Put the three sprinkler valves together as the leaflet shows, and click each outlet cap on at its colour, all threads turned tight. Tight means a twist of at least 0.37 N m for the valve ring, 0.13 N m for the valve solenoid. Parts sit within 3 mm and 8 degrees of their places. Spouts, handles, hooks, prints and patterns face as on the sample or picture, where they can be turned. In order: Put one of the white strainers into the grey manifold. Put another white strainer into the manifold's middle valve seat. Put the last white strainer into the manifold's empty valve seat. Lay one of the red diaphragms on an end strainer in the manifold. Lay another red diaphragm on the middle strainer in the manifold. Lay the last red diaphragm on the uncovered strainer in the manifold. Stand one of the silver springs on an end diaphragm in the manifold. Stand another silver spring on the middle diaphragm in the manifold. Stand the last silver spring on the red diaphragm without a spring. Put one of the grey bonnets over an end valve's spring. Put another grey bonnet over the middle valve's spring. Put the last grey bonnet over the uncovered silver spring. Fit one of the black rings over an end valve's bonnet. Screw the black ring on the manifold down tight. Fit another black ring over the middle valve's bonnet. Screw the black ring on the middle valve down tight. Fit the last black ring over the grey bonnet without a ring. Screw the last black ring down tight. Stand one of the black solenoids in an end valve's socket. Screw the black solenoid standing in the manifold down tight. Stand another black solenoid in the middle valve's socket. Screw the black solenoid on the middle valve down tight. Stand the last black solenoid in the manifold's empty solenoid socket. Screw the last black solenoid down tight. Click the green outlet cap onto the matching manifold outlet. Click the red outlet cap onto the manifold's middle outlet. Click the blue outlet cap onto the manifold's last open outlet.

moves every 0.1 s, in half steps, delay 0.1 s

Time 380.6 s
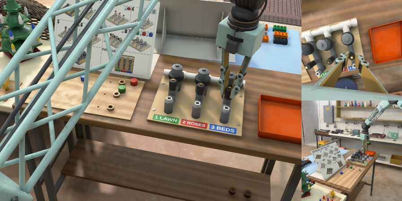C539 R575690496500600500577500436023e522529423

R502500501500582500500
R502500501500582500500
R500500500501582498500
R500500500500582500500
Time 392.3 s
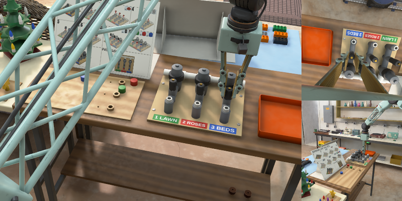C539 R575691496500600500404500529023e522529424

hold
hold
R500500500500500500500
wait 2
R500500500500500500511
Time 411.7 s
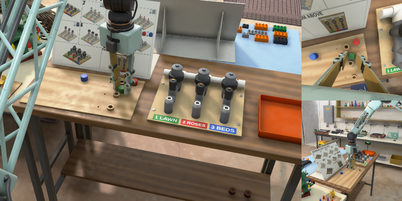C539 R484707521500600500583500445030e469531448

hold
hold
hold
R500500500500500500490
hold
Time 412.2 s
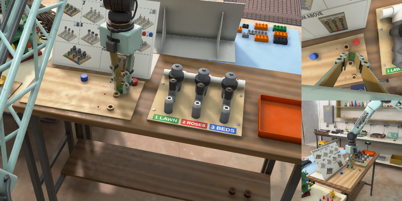C539 R484707521500600500583500445026e469531448

hold
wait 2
R500490500
R501476498
R514454490
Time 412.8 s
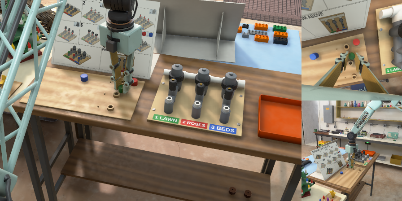C539 R484706521500600500583500445026e469530448

R531442480
R551436464
R566442455
R578448449
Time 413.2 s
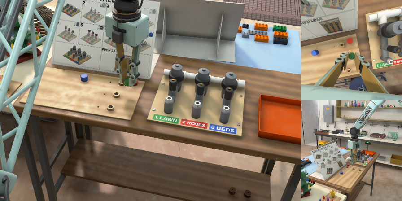C539 R491694516500600501584500445026e471521441

R581452448
R579454447
R579456447
R580462445
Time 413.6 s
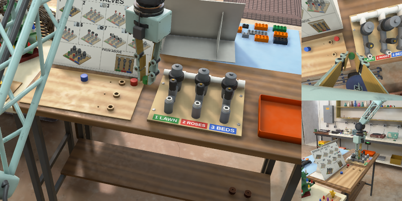C539 R508684505499600501583501445026e481512431

R577472446
R566496455498500499500
R550518466
R529542481
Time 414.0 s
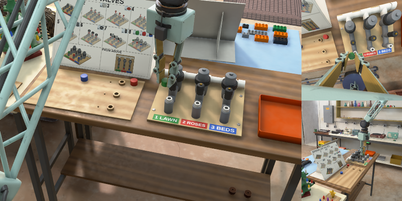C539 R523680494499600501583501445026e490507423

R510548492
R502542501
R500528500
R500512500
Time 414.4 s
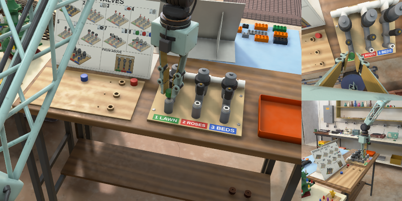C539 R525689493500600500584500445026e494512426

hold
hold
hold
R500502500
R500506500
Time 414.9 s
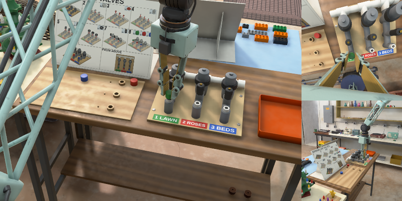C539 R525690493500600500583500445026e494512426

R500510500
R500512500
R500512500
R500512500
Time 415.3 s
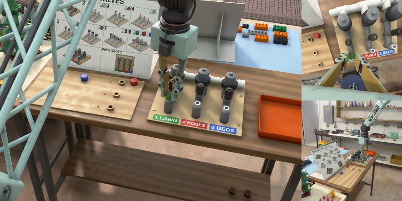C539 R525692493500600500583500445026e495514427

R500512500
hold
hold
hold
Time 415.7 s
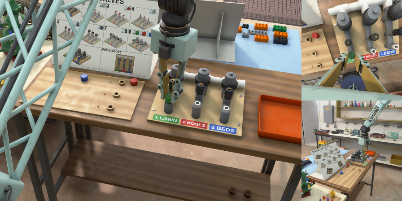C539 R525694493500600500583500445026e495515428

hold
R500508500
R500514500
R500518500
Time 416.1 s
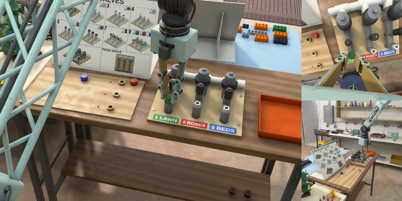C539 R525694493500600500583500445026e495515428

R500520500
R500524500
R500528500
R500528500
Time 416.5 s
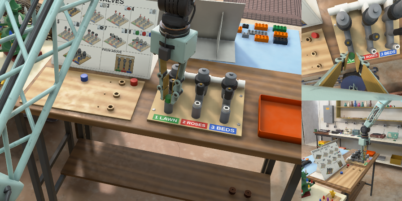C539 R525695493500600500583500445026e495516429

hold
hold
R500516500
R500508500
R500502500
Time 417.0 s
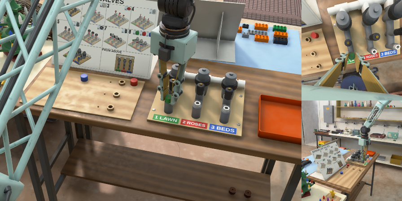C539 R525695493500600500583500445026e495516429

R500496500
R500494500
hold
hold
R500500500
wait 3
R500500500500500500515
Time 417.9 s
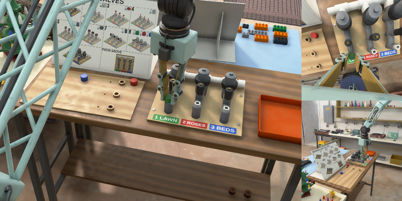C539 R525695493500600500583500445026e495516429

hold
hold
hold
hold
hold
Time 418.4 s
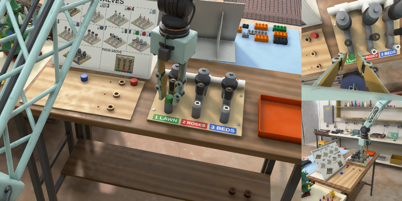C539 R525695493500600500583500445041e495516429

R500496500
R500484500
R500468500
R500450500
R495440504
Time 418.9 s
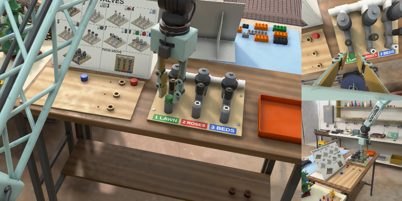C539 R525692493500600500583500445041e495514427

R488438514500504500500
R474452531499508502500
R458476556499510502500
R442498575497512501500
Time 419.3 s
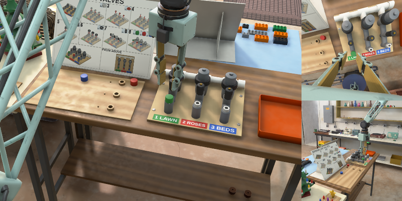C539 R523680496500600501582500443041e491507423

R435516582498514499500
R435530582500516500500
R437538578503516499500
R440544578504516501500
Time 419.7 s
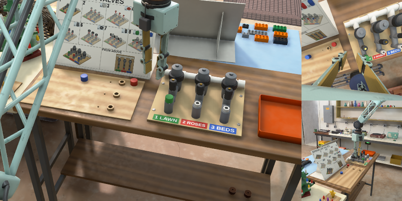C539 R510682512500600499576499435041e482515433

R441546573504516501500
R448546566503512502500
R460546552503508502500
R473540537504506501500
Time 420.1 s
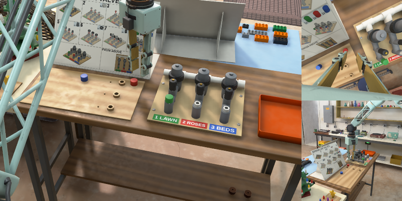C539 R498691527500600499568499427041e476527444

R485530519
R493520507
R499510502
hold
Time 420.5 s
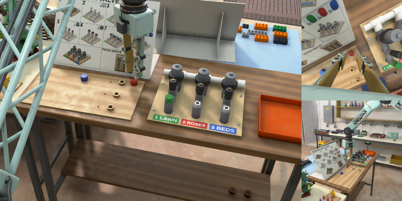C539 R494697532500600499566499425041e474533448

R500500500
hold
R500506500
R500516500
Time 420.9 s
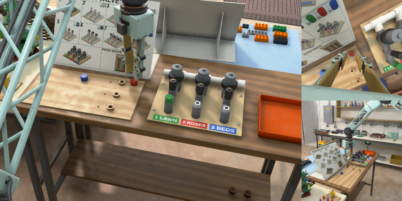C539 R494698532500600500566500425041e474532448

R500528500
R500538500
R500538500
R500530500
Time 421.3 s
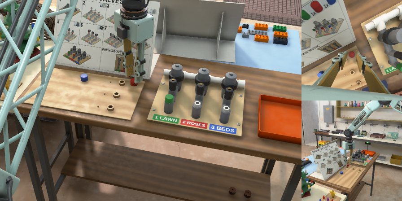C539 R494702532500600500566500425041e474536450

R500516500
R500506500
hold
hold
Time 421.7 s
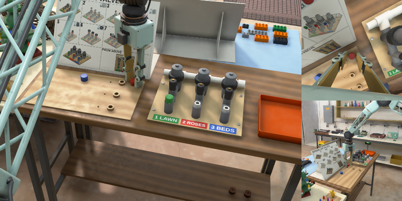C539 R494707532500600500566500425041e475538451

hold
R500500500500500500477
hold
hold
hold
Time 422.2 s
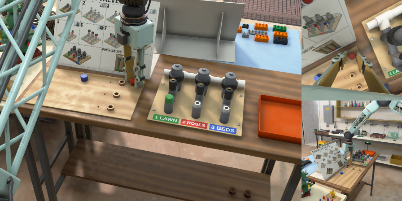C539 R494707532500600500566500425041e475538451

hold
hold
hold
hold
R500486500
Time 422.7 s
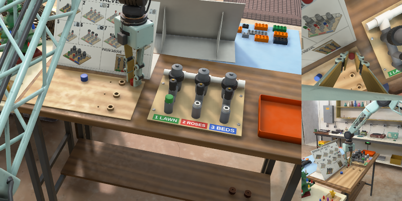C539 R494707532500600500566500425026e475538451

R502470497
R517446485
R533432472
R552426455
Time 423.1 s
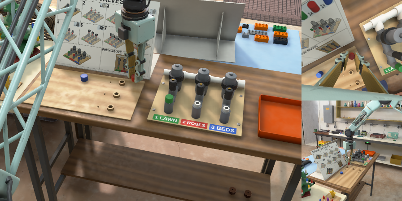C539 R496700530501600501566500425026e475534449

R566428445
R574434441
R576438438
R581450434
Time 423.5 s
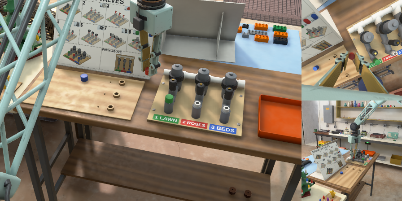C539 R510685519500600502566502425026e482520438

R585464432496498499500
R589480429
R590492428
R591502426
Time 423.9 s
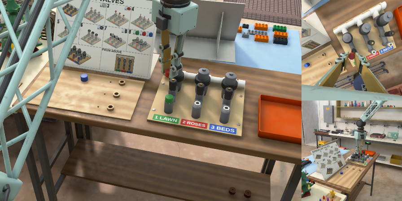C539 R527678505499600501567501426026e491512427

R588506427
R578516434
R565526447
R541540467
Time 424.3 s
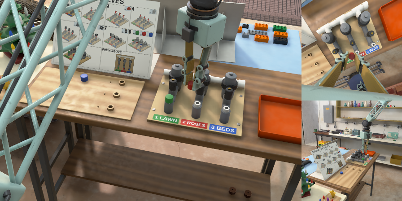C539 R545680490499600501567502425026e503510420

R518550483
R502542497
R500530500
R500514500
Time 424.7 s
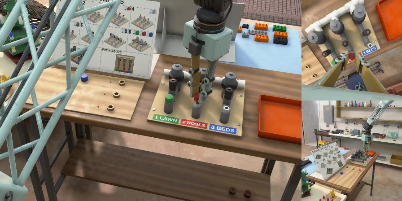C539 R548689487499600500567500425026e508515421

hold
hold
hold
hold
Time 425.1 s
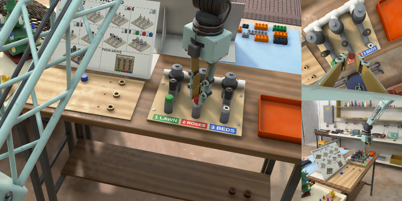C539 R548690487500600500567500425026e508516422

R500504500
R499510502
R499512502
R502512501
R500512500
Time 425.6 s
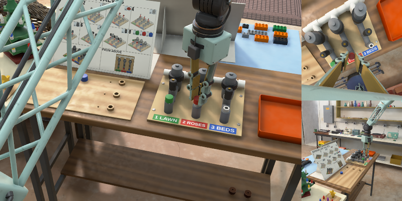C539 R548691487500600500567500425026e509517422

R500512500
R500500500
hold
hold
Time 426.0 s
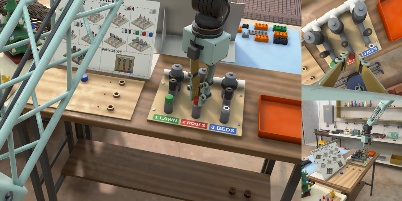C539 R548692487500600500567500425026e509517423

hold
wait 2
R500502500
R500504500
hold
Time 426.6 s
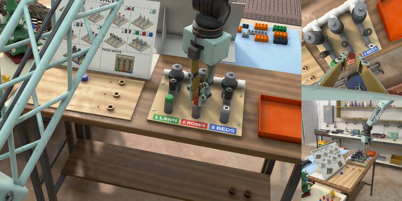C539 R548692487500600500567500425026e509517423

R499506497
hold
hold
hold
hold
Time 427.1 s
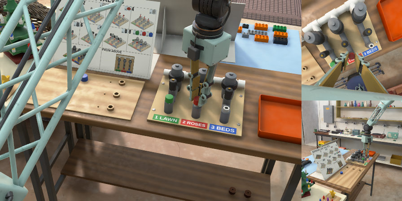C539 R548692487500600500567500425026e509517422

R501498498
R499498497
hold
R499500497
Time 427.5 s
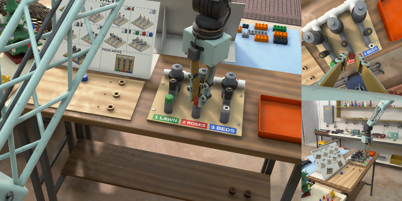C539 R548692487500600501567501425026e509517422

hold
hold
R499502497
R499504497
